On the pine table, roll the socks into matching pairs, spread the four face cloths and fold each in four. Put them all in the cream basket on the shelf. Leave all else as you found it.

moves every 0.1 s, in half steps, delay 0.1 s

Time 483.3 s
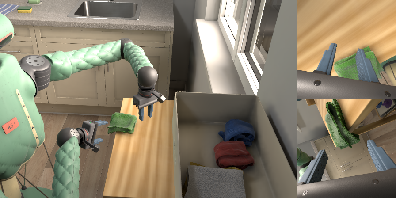C534 R452721510550544575475590464074e433706345 L499712524499600500419499442036e467681643

hold
R509506521500500500514e503542523 L516496485500514498497e516498483
R521516542500500500528e503588548 L534494469500528498500
R530524555e500612566 L542494461499534498500
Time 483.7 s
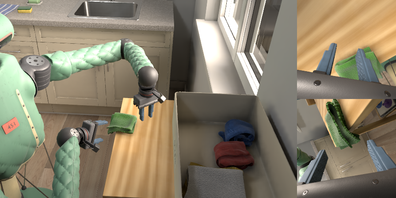C534 R453721511550544574475590464074e434709346 L500712523500600500417500445036e468680642

R532522555e504588561 L538496462499534498500
R527520550e512550552 L536496463499534496500
R525518543e514526543 L535496459499534496500
R524520537e514516536 L535500451500534498500
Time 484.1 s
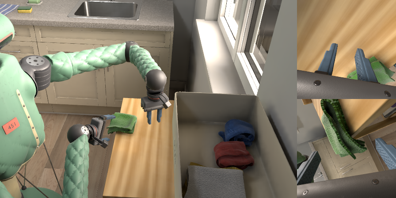C534 R460726523550544575475590464102e435726359 L509712515501600499406501467033e475681634

R523518534e513512532 L538504447500534498500
R518516527e510512527 L537506441500534498500
R511510521500500500481e508508518 L535506441499534496500
R502504509 L535508434499534496500
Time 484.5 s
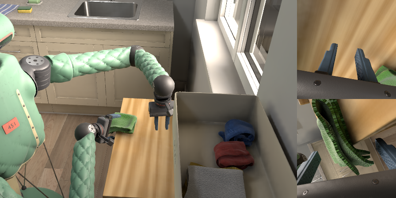C534 R465730530550544574475590464102e438729366 L517713505502600499400501491033e483683624

R494498499500500500460 L535508434499534498500
R489494493 L534510430500534498500
R489494493500500500465 L533510432501534496500
R489494493 L531512433499534496500
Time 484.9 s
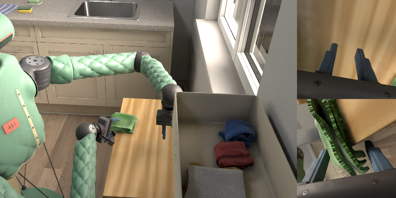C534 R465731531550544574475590464062e438730367 L525716491503600498401503516033e491685611

R489484495501500496490 L528510437499534498500
R487482495501500496490 L525508440499534498500
R491492496500500500490 L524510442501534496500
R497494497500500500490 L523510448501534496500
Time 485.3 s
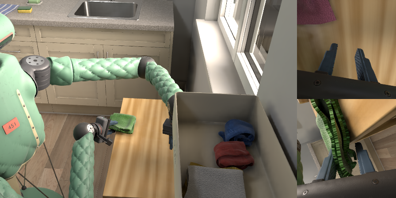C534 R463730530550544574475590464032e438731367 L532718478504600497409505540033e496686598

R497494497500500500490 L520508453499534498500
R497492497500500500490e502490492 L515504463499532498500
R497492497500500500492e502490492 L511502472499530498500
R496494499500500500493e499494494 L504498483500520498500
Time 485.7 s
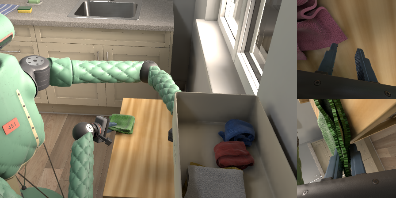C534 R462729529550544574475590464014e438730366 L537721468504600496421506561033e500687590

R498496500500500500495e497498495 L501498494500508498500
R498496500500500500495e497498495
R498498500500500500495e498500493
Re498500493 L498496500
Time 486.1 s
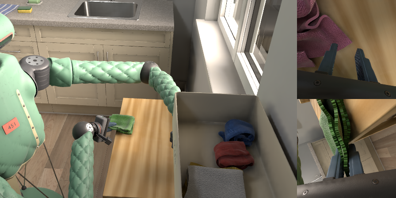C534 R462729529550544574475590463010e438729366 L537721466505600495428507569033e500687588

hold
R498494500 L498498500
R498480500496500501500 L497514497500496500500
R500462500490500506500e534444504 L498530493500494500500
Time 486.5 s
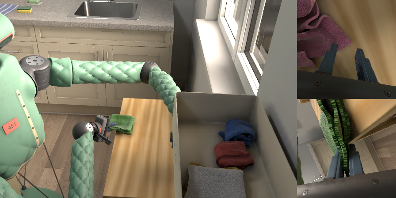C534 R462728529550545574475590463010e439729366 L538721466505600495427507568033e500687588

R504448499488500507500e544422507 L498538491500494500500
R504438499488500507500e544416507 L498534493500494500500
R506434493487500509500e538412505 L495526497
R506434485485502511500e533408500 L497512497
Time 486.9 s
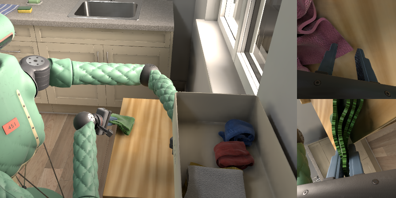C534 R463719529548552571471585457010e447715369 L538729465505600496424507565033e500691587

R508434477483502510500e527404492 L499504498
R510430469483502510500e518404484 L499502498500500500488
R513426462483502512500e511402480 L501502496
R515426456483502512500e503408472 L504500493500500500477e503502488
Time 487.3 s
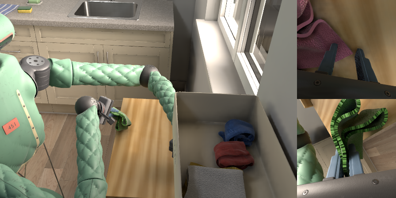C534 R466704524544564563463577448010e454690367 L537731465505600495424507565032e500692587

R515426454483502512500e496412472 L506500491e506498485
R513424454485502511500e493416471 L506502491500500500495
R513426454487504509500 L506502491500500500495
R515420454490504508500 L506502491
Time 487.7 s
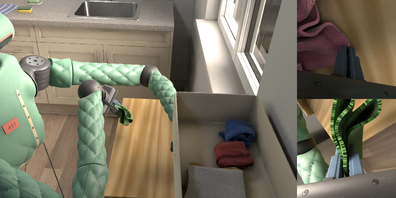C534 R469691516540573556457569441010e453676364 L539731463505600495424507565003e500691586

R514420452492504506500 L506502493
R515418448492504506500 L502500499
R515418446492502506500e476450465 L489484510
R514424450493502504500e475452467 L478470521
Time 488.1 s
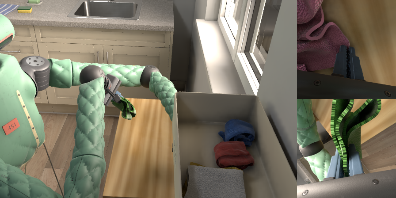C534 R472674506538577550453563439010e450664358 L540731462505600495424507565003e501691584

R506450466495502503500 L481472518
R499480487
L496496499
L498498500
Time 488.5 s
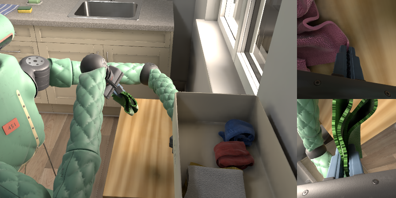C534 R475664499537580548451561437010e446656353 L537727465505600495424507565003e500689588

hold
R496498499498500501500
hold
L498494501
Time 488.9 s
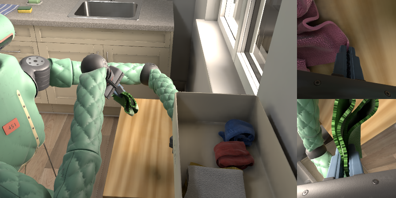C534 R475664499537580548451560437010e446656354 L537727465505600495424507565003e500689588

hold
L498496500
hold
hold
